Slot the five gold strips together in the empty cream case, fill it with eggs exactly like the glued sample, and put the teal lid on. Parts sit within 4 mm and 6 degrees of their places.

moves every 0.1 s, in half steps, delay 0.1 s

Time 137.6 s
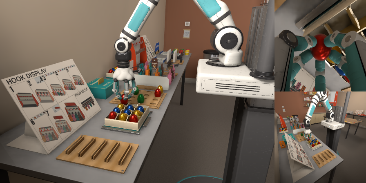C519 R482593510500600501471501404029t500477646i522493646m513518646r487517646l480494647e542449499

R502510500
R502502500
R502498502l511505494
hold
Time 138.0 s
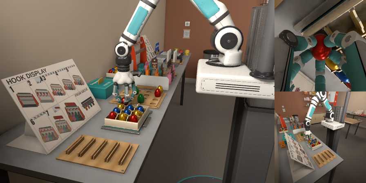C519 R482598510500600500471500404029t500477646i522493646m513518646r487517646l480494647e539451500

hold
hold
R502498502
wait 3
Rt500497499i502499500m501502500r499502500l498499500
hold
Rt500497499i502499500m501502500r499502500l498499500
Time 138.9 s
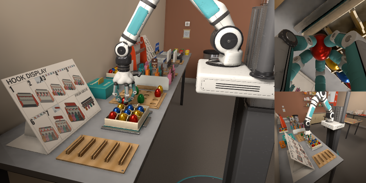C519 R482598510500600500471500404031t500476646i523492646m514519646r487518646l479493647e539451500

Rt500496500i502499500m501502500r499502500l498500500
Rt500496501i502499500r498502500l498500500
Ri503499500m501502500l498499500
Rt500498501i503499500m502502500r498502500l498499500
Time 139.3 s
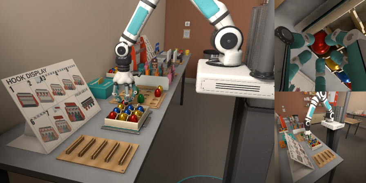C519 R482598510500600500471500404037t500471646i526491646m515521646r485520646l477493647e539451500

Ri503499501m502502500r498502500l498499500
Rm502503500r498503500l498499499
Rr498503500l498499499
Ri501500500l497499500
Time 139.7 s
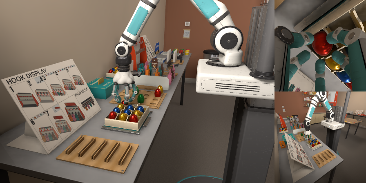C519 R482598510500600500471500404042t500470646i528490647m517524646r483523646l475492646e539451500

Rl496499501
hold
hold
hold
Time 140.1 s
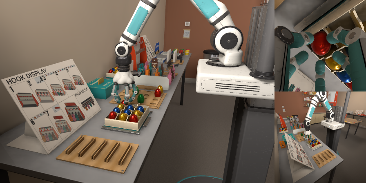C519 R482598510500600500471500404045t500470646i529490647m518525646r482524646l471491647e539451500

hold
hold
hold
R504482502t500497500i502499500m502502500r498502500l497499500
R508466508i503499500
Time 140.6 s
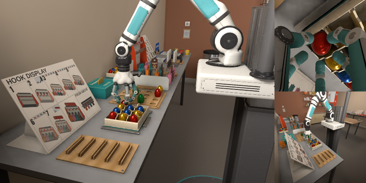C519 R482598510500600500471500404045t500470646i529490647m518525646r482525646l471491647e539451500

R521464527
R539472549r499501500
R554482570
R566492584
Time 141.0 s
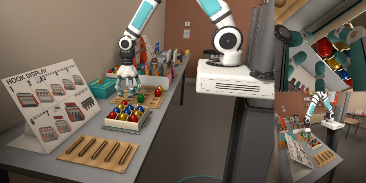C519 R488591517500600500471500404050t500467646i532490647m520527646r480526646l468490647e546447502

R573496590
R575498594
R575498594
R575498594
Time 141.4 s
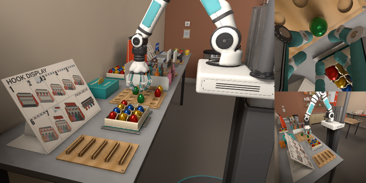C519 R503590538500600499471499404050t500467646i532489647m520527646r480527646l468490647e554444510

R575498596
R575500596
R575500594
R573500592
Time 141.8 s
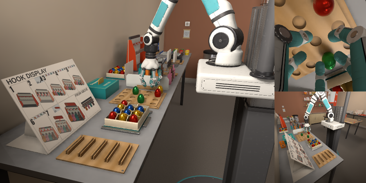C519 R519590559500600499471499404050t500467646i532489647m520527646r480527646l468490647e561443519

R568502584
R558508574
R542516553
R525518533
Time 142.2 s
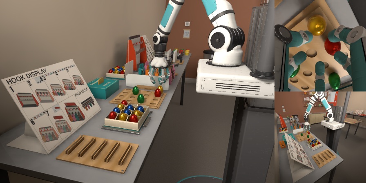C519 R531591575500600499471499404050t500467646i532489647m520527646r480527646l468490647e566445528

R512512514
hold
hold
hold
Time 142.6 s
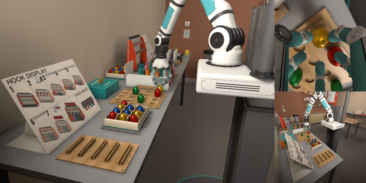C519 R534594579500600500472500404050t500467646i532489647m520527646r480527646l468490647e566447532

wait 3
R502500498
hold
hold
R500498498
R500500498t500501500i498501500m499499500r501499500l502501500
R502518498t500504500i495502500m497497500r503497500l505502500
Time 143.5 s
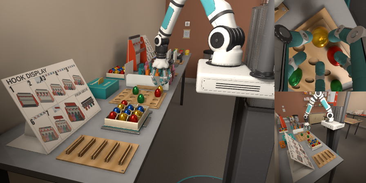C519 R534594579500600500471500404050t500467646i532489647m520527646r480527646l468490647e566447531

R502534500
R502538500t500504500i495502500m497497500r503497500l505501500
R502534500t500504500i495502499m497496500r503496500l506501499
R502520500t500504500i495502499l505501499
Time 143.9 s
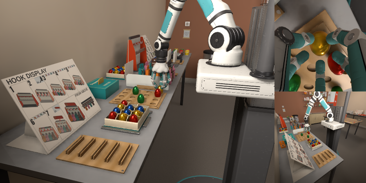C519 R534600579500600500471500404043t500471646i527491647m517524646r483524646l473491647e564450535

Rt500504500i495501500m498496500r503496500l505502500
Rt500504500i496501500m498496500r503496500l504502500
Rt500504500i496501500m497496500r503496500l504502500
R502496498t500502500i500499500m497496500r503496500l499500500
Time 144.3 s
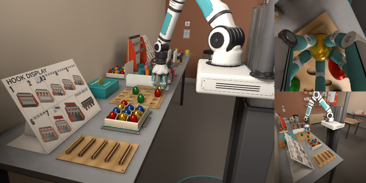C519 R535603579500600500471500404032t500476647i523493647m515520647r486520647l478493647e563452537

R502482498t500502499i495501498m498497498r502497498l505501498
R500464498t500505497i491503495m495493495r505493495l509503495
R498442492t500509495i486505493m493490493r507490493l514504493
R493430482i488504494m493491494
